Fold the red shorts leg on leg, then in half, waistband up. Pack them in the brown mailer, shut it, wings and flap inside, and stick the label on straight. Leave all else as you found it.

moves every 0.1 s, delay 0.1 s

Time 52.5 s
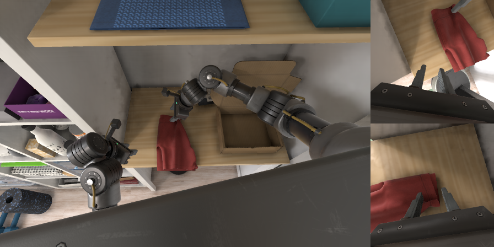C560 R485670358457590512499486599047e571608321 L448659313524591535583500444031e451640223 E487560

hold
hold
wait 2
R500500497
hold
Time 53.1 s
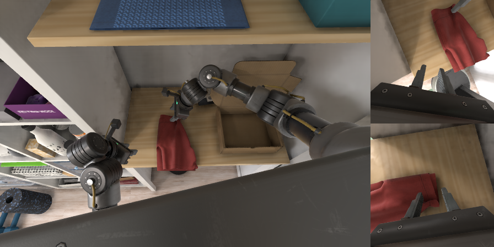C560 R485670359457590511498486599047e571608321 L448659313524591535583500444031e451640223 E487560

hold
hold
R497501499498500497500
R494502501496500495497
R491502502494500493500
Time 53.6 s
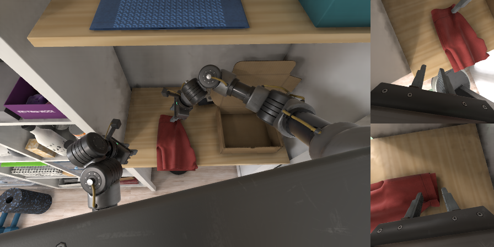C560 R484670359458590511498487599047e570608322 L448659313524591535583500444031e451640223 E487560

R492505501492500492500
R492507500492500491500
R493509500492500491500
R495509498492500491500
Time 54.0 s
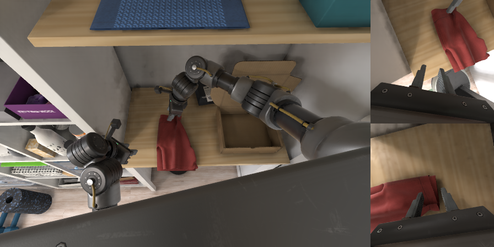C560 R481673360468595501497498600044e556602326 L448659313524591535583500444031e452640223 E487560

R496510497492500492500
R498512496495501495500
R499513496
R501508496501500499500
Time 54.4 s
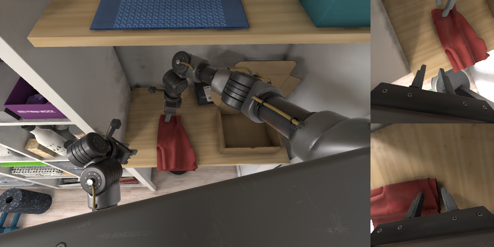C560 R479677360478597490498510600044e541596328 L448659313524591535583500444031e452640223 E487560

hold
R501499496
hold
hold
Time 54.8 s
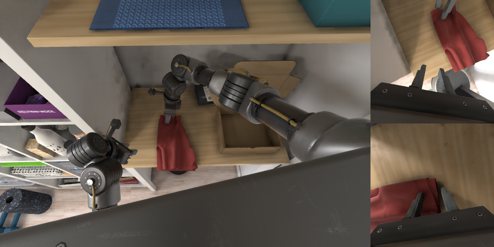C560 R478680360479597491498509600044e540596327 L448659313524591535583500444031e451640223 E487560

R501501495
R502502495
R502502496
R501502496
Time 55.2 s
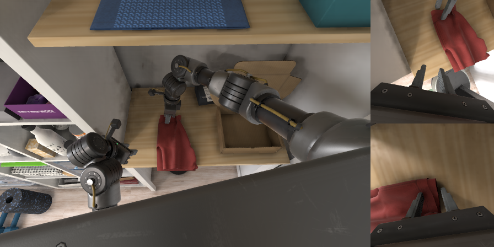C560 R478680360479597491498509600044e540596327 L448659313524591535583500444031e451640223 E487560

R501503496
R501503495
R501502495
R501502495
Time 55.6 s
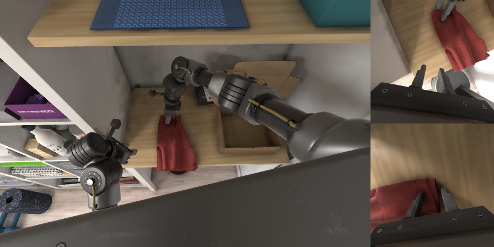C560 R478682360479597491498509600044e539597327 L448659313524591535583500444031e452640223 E487560

R502502495499500500500
R501502495
hold
hold
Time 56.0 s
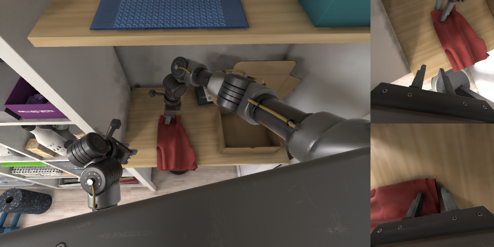C560 R478682361479597490498510600043e538596327 L448659313524591535583500444031e451640223 E487560

hold
R502502495500500500496
R502502494
R502502493500500500491
hold
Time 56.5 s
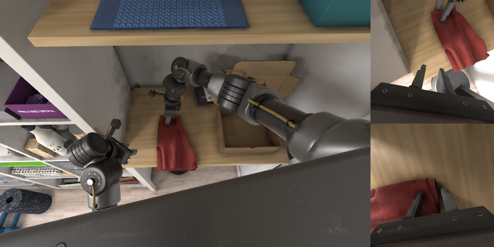C560 R478682361479597491498509600041e539596327 L448659313524591535583500444031e452640223 E487560

R501502493500500500495
hold
R501503493499500500496
R501502493
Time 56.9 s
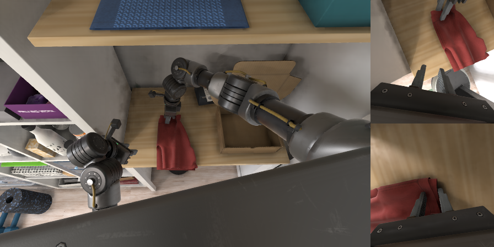C560 R478682360479597491498509600030e539597327 L448659313524591535583500444031e451640223 E487560

R501502493499500500495
R502503492499500500500
R502503493498500500495
R502502492
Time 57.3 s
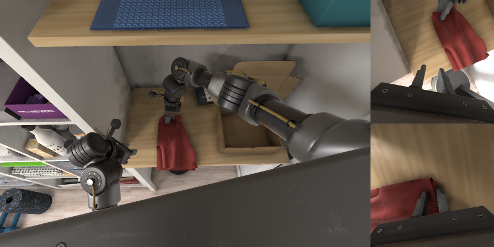C560 R478682359479597489498510599022e539597327 L448659313524591535583500444031e451640223 E487560

R502502492498500500496
R502503492
R502503493498500499495
R502502492
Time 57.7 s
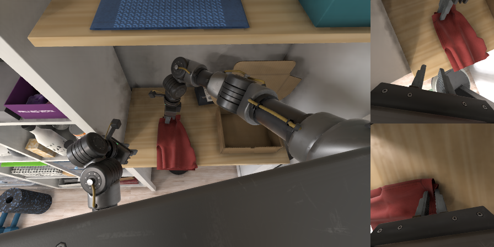C560 R478682358479597487498513599015e538596327 L448659313524591535583500444031e451640223 E487560

R502502492499500500494
R502502492499500500494
R502503493
R501503493
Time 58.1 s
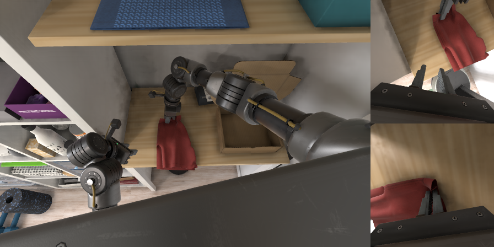C560 R478682357479597485497515599005e537596327 L448659313524591535583500444031e451641223 E487560

R501503493
R501503493
R501502493500500500490
hold
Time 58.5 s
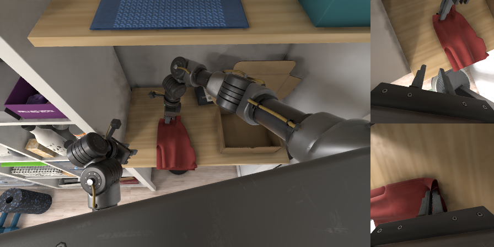C560 R478682356480597485497515599004e538596327 L448659313524591535583500444031e451640223 E487560

hold
hold
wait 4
R501500495505501501500
R500498495510502502500
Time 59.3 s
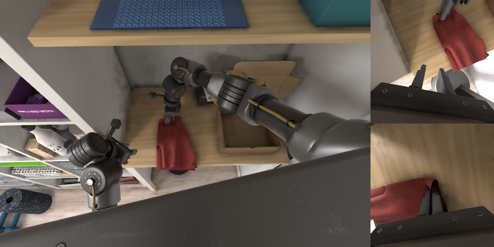C560 R478681356479597486498514599004e538597327 L448659313524591535583500444031e451640223 E487560

R500495496512501503500
R500493497513500504500
R500492497514500504500
R500491496514500504500
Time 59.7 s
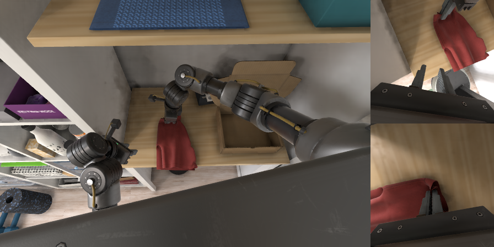C560 R478679355474596507499492600004e553606324 L448659313524591535583500444031e451640223 E487560

R500490495514500504500
R500490494515499503500
R500489494515499503500
R500490493515499503500
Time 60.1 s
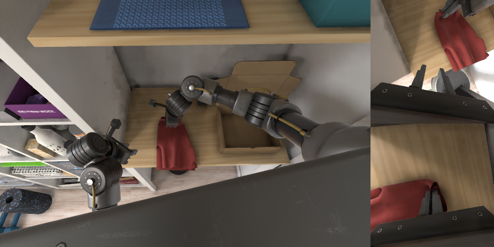C560 R478675354470592524499474597004e561609321 L448659313524591535583500444031e451640223 E487560

R500489493514499503500
R500490491513499503500
R500490491512499503500
R500491491511499502500
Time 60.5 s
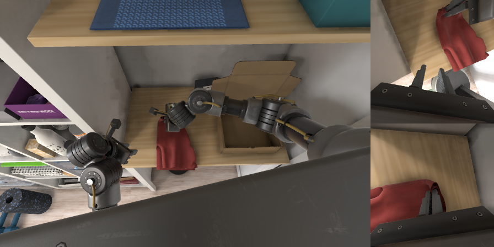C560 R478670351466584542499455589004e569612318 L448659313524591535583500444031e452640223 E487560

R500492491510499502500
R500493491509499502500
R499493491508499501500
R500493492506500501500
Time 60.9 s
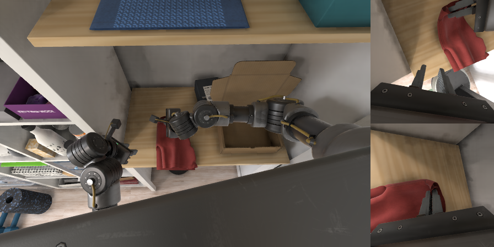C560 R479667348463577552499444583004e574611319 L448659313524591535583500444031e451640223 E487560

R500495492505500501500
R500496493504500500500
R499498495
R499500497501500500500
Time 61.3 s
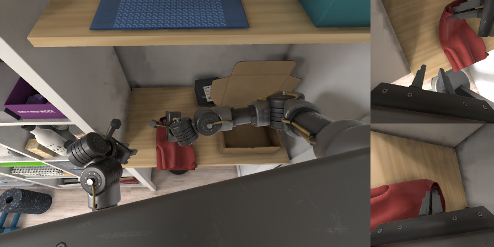C560 R479664345463574557499439579004e575608321 L448659313524591535583500444031e451640223 E487560

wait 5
R500501499
hold
hold
hold
Re499507494
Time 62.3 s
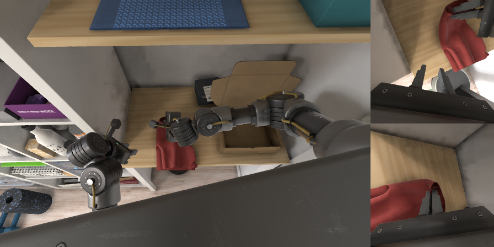C560 R479664345463573557499439579004e575608321 L448659313524591535583500444031e451640223 E487560

R499501498e503518483
Re504527474
Re503528470
Re500527469
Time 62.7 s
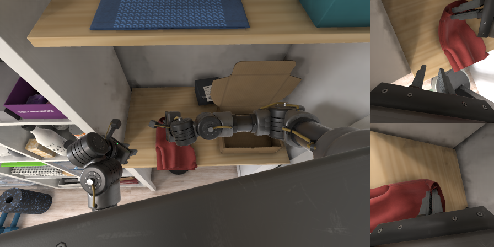C560 R479664345463574556499439579004e576614315 L448659313524591535583500444031e451640223 E487560

Re497526468
Re494525467
Re490524466
Re487523465
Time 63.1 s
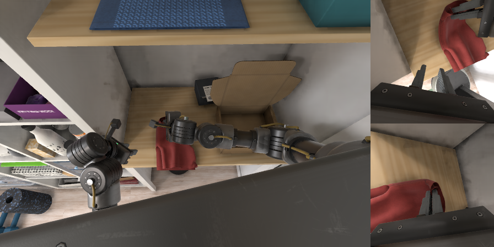C560 R479664345463574556499439579004e577625302 L448659313524591535583500444031e451640223 E487560

Re483522463
Re479520462
R499500498e476518462
Re478513470
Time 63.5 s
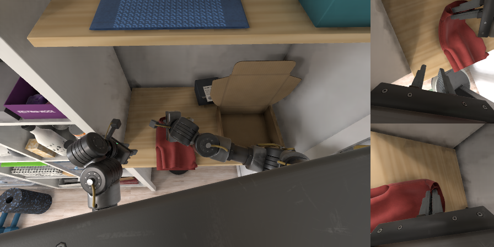C560 R479664346463574556499439579004e570635283 L448659313524591535583500444031e451640223 E487560

hold
R499500498
hold
hold
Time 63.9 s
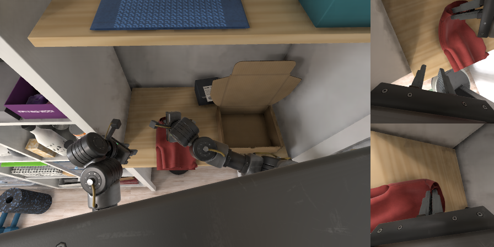C560 R479665345463573557499439579004e569637280 L448659313524591535583500444031e452640223 E487560

R497494495503500500500
R497490491504500500500
R497489489505499500500
R498492488505499500500
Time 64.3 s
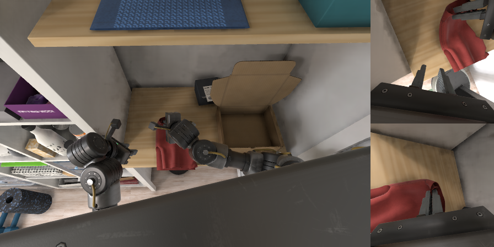C560 R479662344463571559499436577004e570635284 L448659313524591535583500444031e452640223 E487560

R498493487505500500500
R498493485505501500500
R498493484505501499500
R499494483505501499500
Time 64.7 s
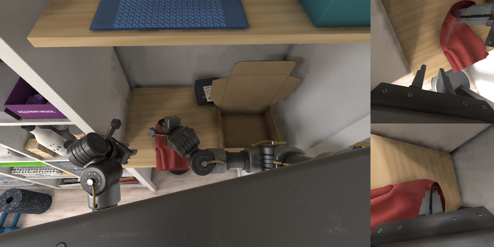C560 R478660339462567564499431572004e570632291 L448659313524591535583500444031e451640223 E487560

R500494483504501499500
R500495483504501499500e487504494
R499496482505501500500e487509483
R500497481505501499500e489511477
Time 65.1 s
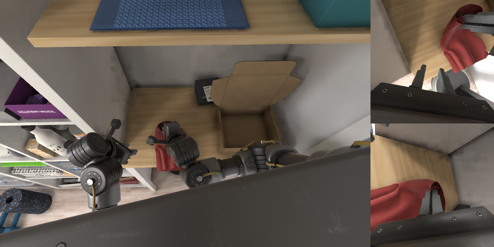C560 R479658334463564568499427568004e564632292 L448659313524591535583500444031e452640222 E487560

R500498482504501499500e492511473
R500499483504502499500e494511471
R500501483504502499500e495509473
R500501483504501500500e497507475
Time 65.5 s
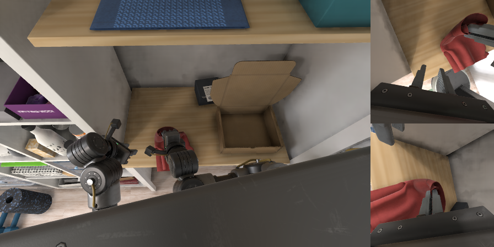C560 R478658327465560572498423564004e560637278 L448659313524591535583500444031e451640223 E487560

R501502484504501500500e499506477
R500503483504500500500e499505477
R500504484503501500500e499503478
R500504484503501500500e499502479
